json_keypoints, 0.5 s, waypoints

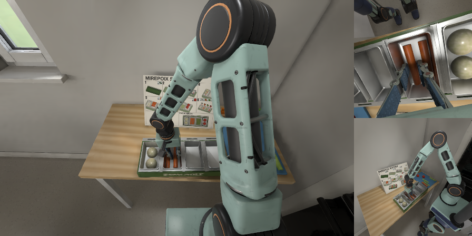R 358 143 913, 0 -15 -99, 0 99 -15, 24. Base. Camera -1 134 1579, 67 -1 -74, -1 -100 0
{"arm": {"points": [357.5, 161.4, 1032.0, 358.0, 121.0, 916.9, 357.9, 164.8, 910.1]}, "base": [0.0, 0.0, 0.000]}

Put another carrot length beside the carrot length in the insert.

{"arm": {"points": [369.3, 166.3, 1068.1, 355.7, 130.5, 952.3, 364.6, 173.6, 946.4]}}
